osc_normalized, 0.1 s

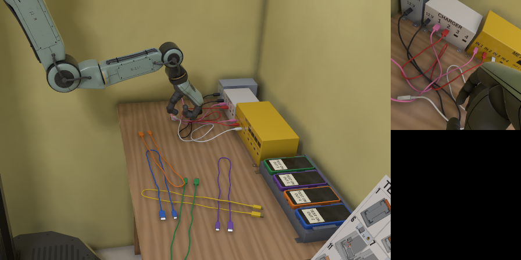R 586 74 68, -29 13 -95, 95 -8 -30, 15, tips 22 31 129, 23 78 130, 8 52 90, -14 48 79. Base. Camera 269 -1333 830, 22 84 -49, 97 -23 5

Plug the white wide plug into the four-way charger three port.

[0.042, 0.086, -0.028, 0.005, 0.076, 0.001, 0.84, 0.000, 0.016, -0.001, 0.002, -0.010, -0.001, 0.000, 0.000, 0.000, 0.000, 0.000, 0.000, 0.000, 0.000, 0.000]
